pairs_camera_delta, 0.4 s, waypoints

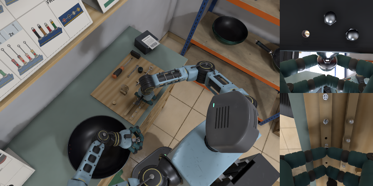R 33 33 1168, -1 36 93, -82 -54 20, 0, tips 19 -7 109, 19 8 109, -19 6 110, -19 -7 113. L 16 227 989, 84 12 52, -16 -87 46, 20, tips 19 19 108, 19 -17 107, -19 -5 107, -19 5 106. Base. Camera 1090, 9 -46 -88

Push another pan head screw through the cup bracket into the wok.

R: position x=+0 y=+14 z=-11 rotation rx=-5.8 ry=-6.7 rz=+1.8 thumb thumb_x=+0 thumb_y=+3 thumb_z=-1 index index_x=+0 index_y=-5 index_z=-3 middle middle_x=+0 middle_y=-3 middle_z=-2 ring ring_x=+0 ring_y=+2 ring_z=+0 | L: position x=+0 y=+0 z=+0 rotation rx=+0.0 ry=+0.0 rz=+0.0 grip=-15 thumb thumb_x=+0 thumb_y=-12 thumb_z=-7 index index_x=+0 index_y=+18 index_z=-15 middle middle_x=+0 middle_y=+14 middle_z=-12 ring ring_x=+0 ring_y=-14 ring_z=-12 | base forward=+0 left=+0 turn_left=+0.0
